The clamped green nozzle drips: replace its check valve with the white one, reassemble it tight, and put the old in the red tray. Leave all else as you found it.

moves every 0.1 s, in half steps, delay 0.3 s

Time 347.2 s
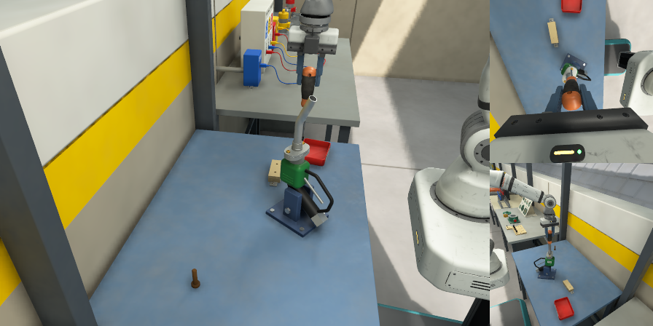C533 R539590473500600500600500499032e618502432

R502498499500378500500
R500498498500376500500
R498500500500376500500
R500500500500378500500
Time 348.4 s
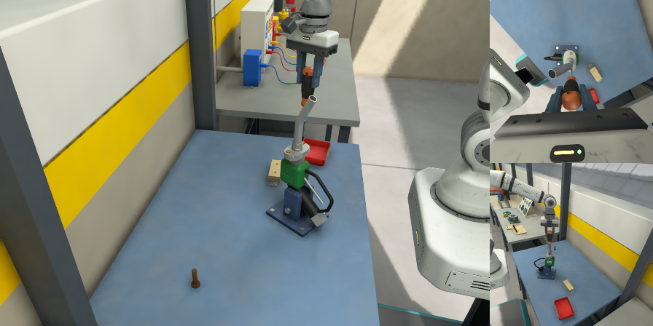C533 R539590472501600500412500548032e618502432

R501502502500378500500
R501504502500386500500
R500508500500426500500
R500512500500478500500
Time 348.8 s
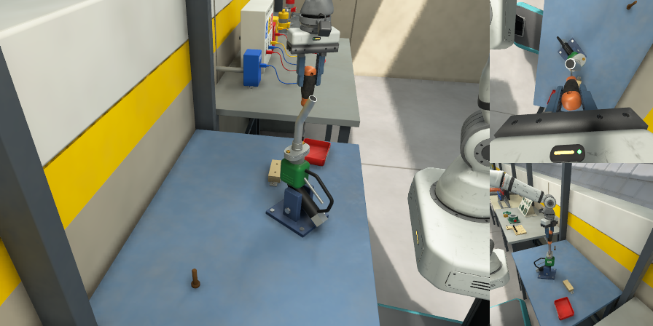C533 R539590472500600500407500463032e618502432

R500508500500544500500
R500506498500594502500
R497506497500618500500
R497506497500624500500
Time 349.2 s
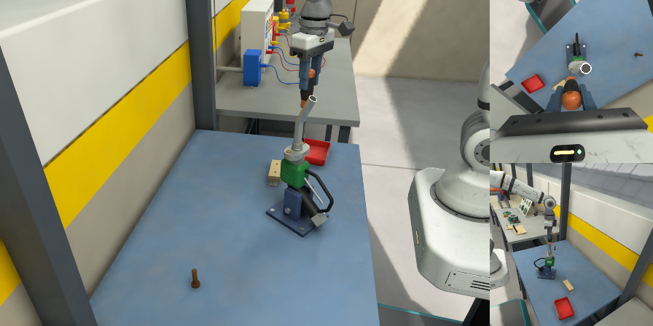C533 R539592472500600500428500430032e618502432

R499508498500626502500
R498508500500626502500
R498508501498624501500
R498504501498624501500
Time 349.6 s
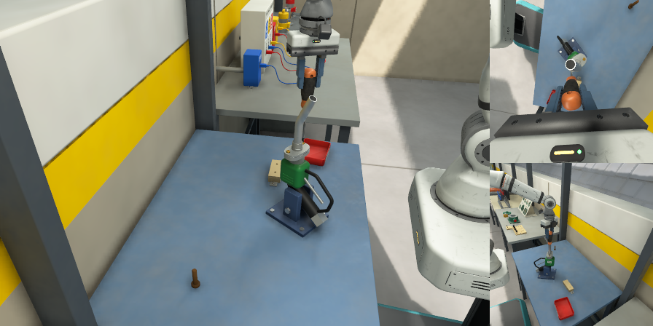C533 R539592472501600501400501505032e618502432

R498506500500624502500
R498506500500624502500
R498504500500624502500
R497504503498626501500
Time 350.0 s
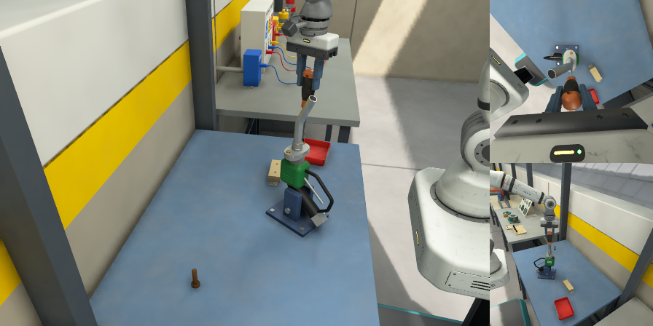C533 R539592472500600500440500580032e617502432

R498504501500626502500
R498504501500624502500
R500506502500624502500
R500506502500624502500
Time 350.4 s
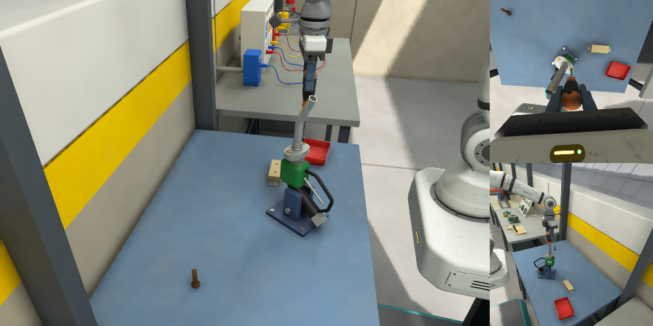C533 R539592472501600500524500597032e617503433

R500504502500626502500
R500504502500626502500
R501504502500624502500
R500504498501624502500
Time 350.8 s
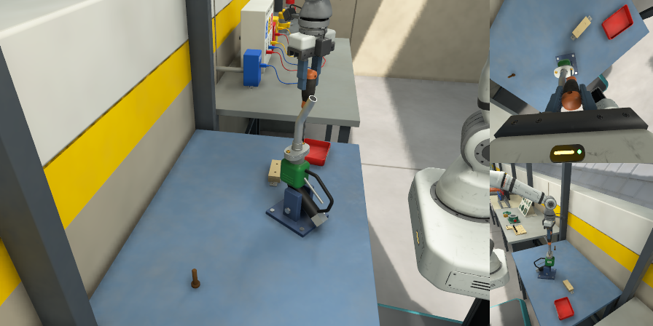C533 R539592472501600500590499543032e617503433

R502504499501626502500
R502504500500626502500
R500504500500624502500
R498504500500624500500
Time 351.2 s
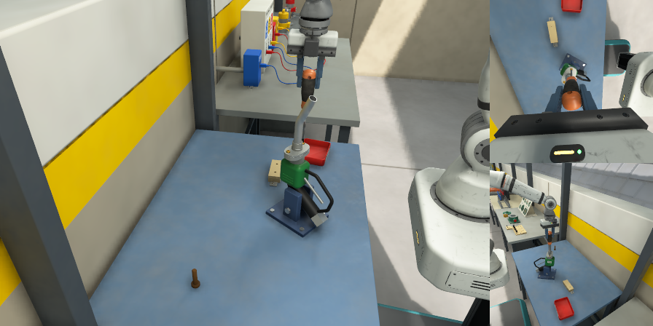C533 R539592472501600500591500458032e617502432

R498504500500624500500
R502504500500618502500
R502504500500576502500
R500504500500532500500
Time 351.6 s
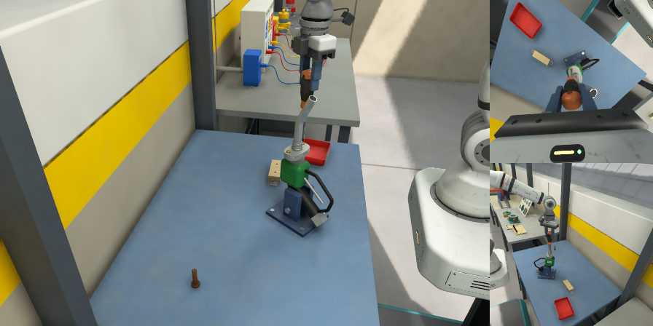C533 R539592472501600500525500403032e617502433

hold
hold
R500496500
R500490498502492500500
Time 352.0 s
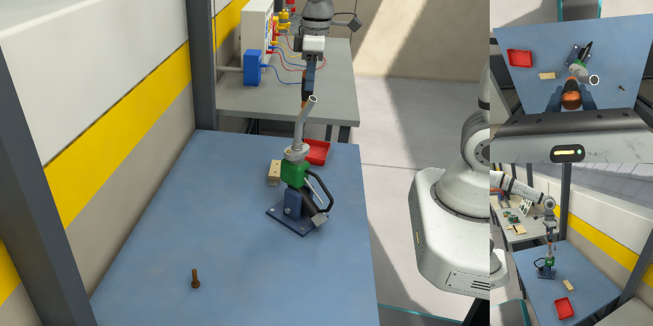C533 R540592472500600500481500402032e617502433

R500490498502452500500
R500494500500406500500
R499498506498382500500
R499500504500378500500
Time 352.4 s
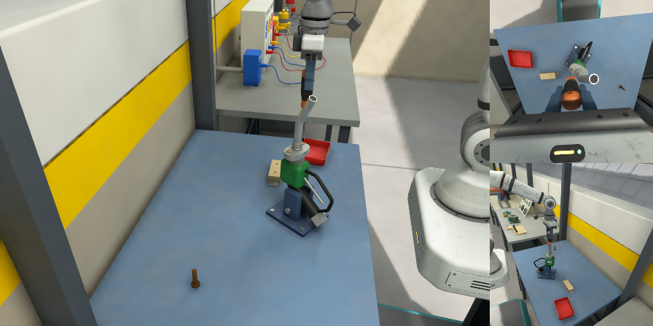C533 R539591472500600500486500401032e618502432

R500500502500378500500
R500498500500378500500
R496498499500378498500
R498500501500378500500
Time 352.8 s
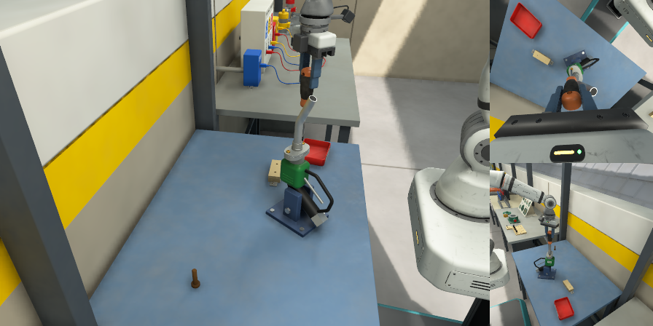C533 R539591473500600500564500423032e618502432

R500500500500378500500
R500500500500378500500
R498498500500376500500
R499498498500376500500
